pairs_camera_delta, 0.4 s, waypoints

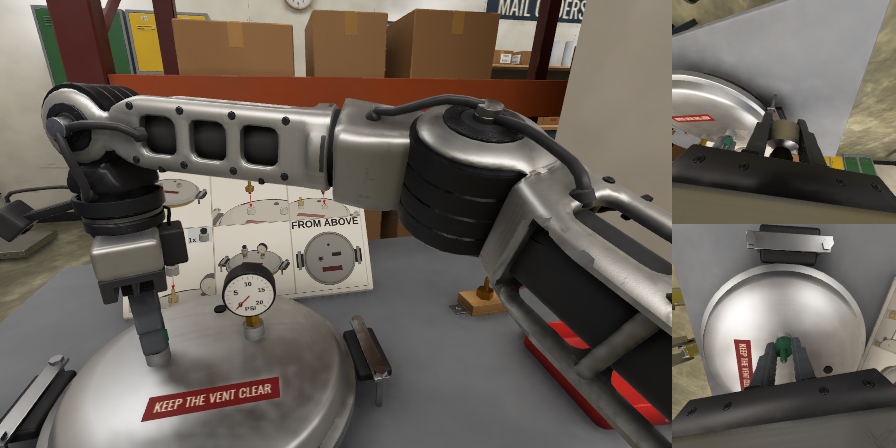R -191 113 346, 0 94 35, -48 -30 83, 21. L -341 148 210, 12 64 76, -97 -8 21, 33. Base. Head -15 21. Camera 332, 0 -94 -35

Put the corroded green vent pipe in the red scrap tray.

R: position x=+0 y=-2 z=-1 rotation rx=+0.0 ry=-46.8 rz=-17.6 grip=-21 | L: position x=+0 y=+0 z=+0 grip=-33 | base forward=+0 left=+0 turn_left=+0.0
